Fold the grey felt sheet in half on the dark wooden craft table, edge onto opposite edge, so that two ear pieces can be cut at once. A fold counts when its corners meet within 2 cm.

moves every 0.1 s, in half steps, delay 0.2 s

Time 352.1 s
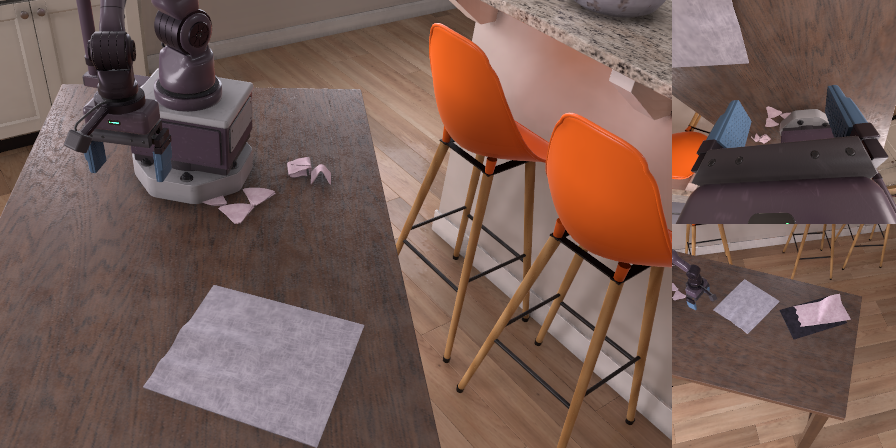C539 R428654472502600497402502518094e421563535

hold
R507506487488502504500
R521516465472504510488
R529524451460506514500
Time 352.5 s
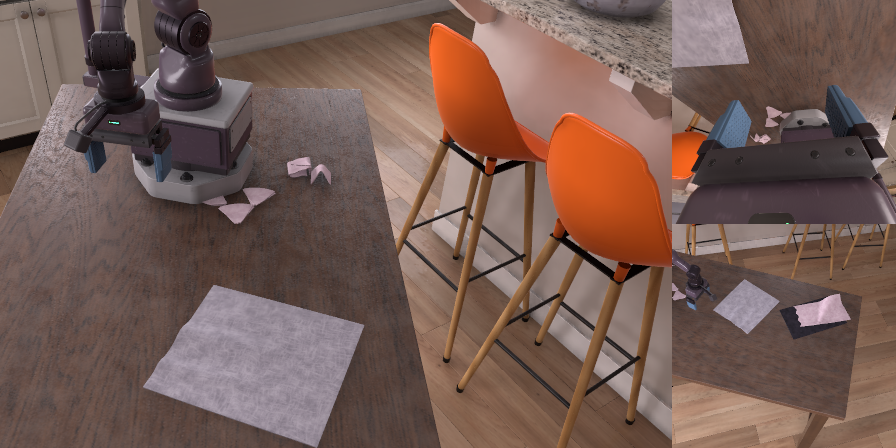C539 R428654472502600496402502518094e421563535

R533532445456506515500
R534534447457506514483
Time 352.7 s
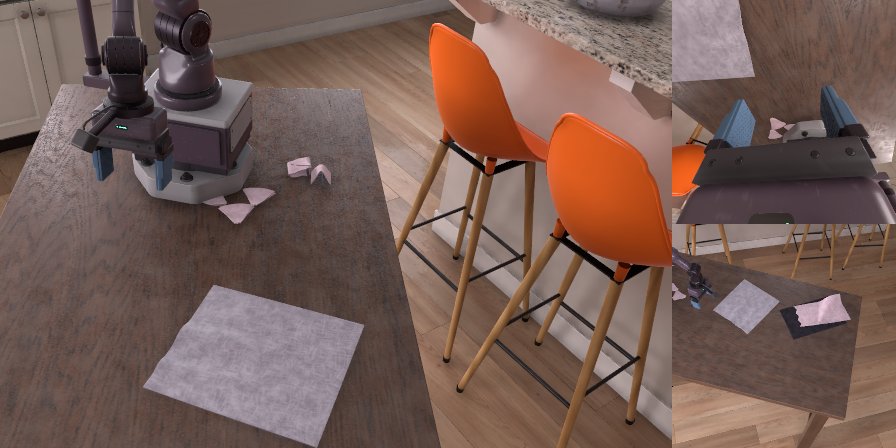C539 R430657467497599484402500519082e422563534

R530532458466504509500
R523530468475502507500
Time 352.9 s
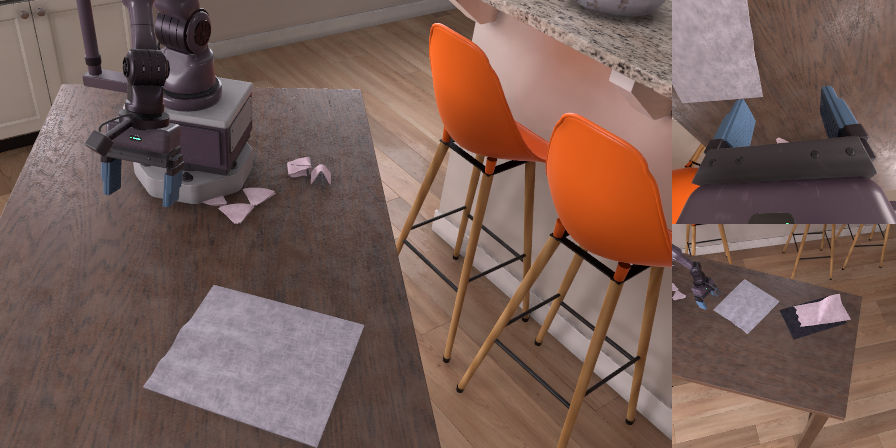C539 R435661460489593465403497523065e427564530

R519530472479504506500
R519528472481504505500
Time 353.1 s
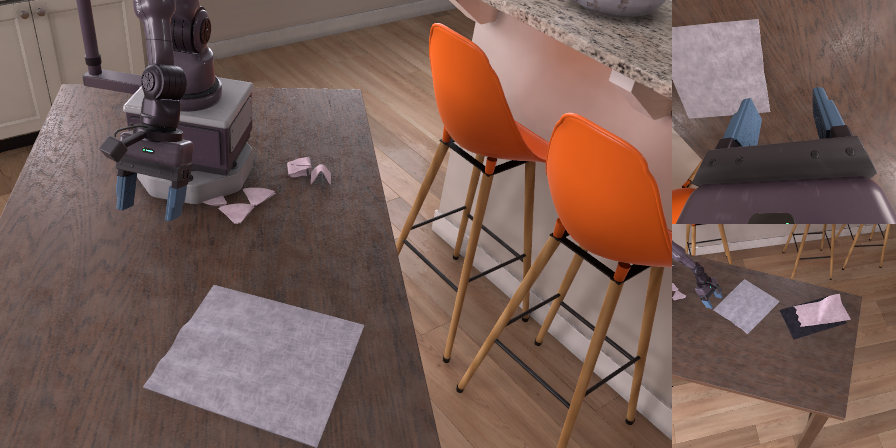C539 R437664457487590458403497524065e430564528

R519530472480504504483
R520538474481504505500
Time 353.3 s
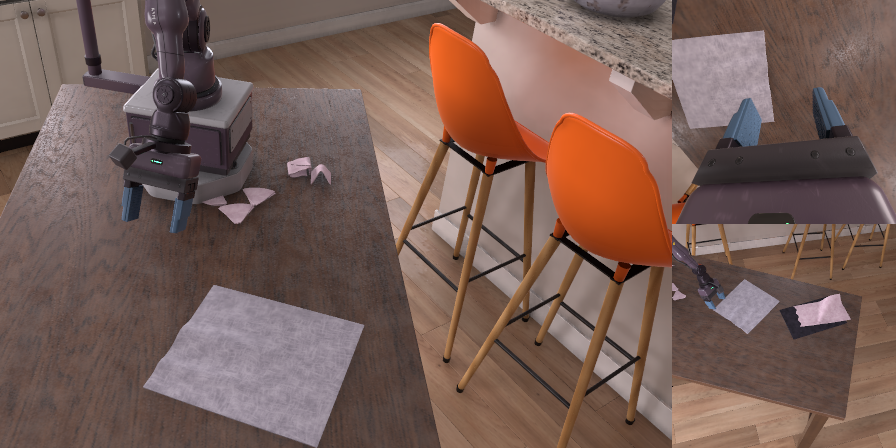C539 R439667454484586452403496525065e435566524

R521546472481504505500
R522548470480504504500
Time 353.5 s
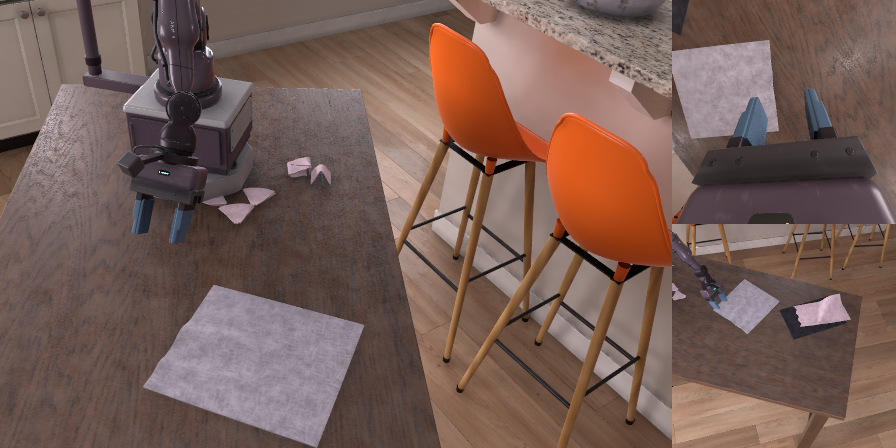C539 R441671451482582446404497526048e441568521

R522556467481504502490
R527576463483504501500
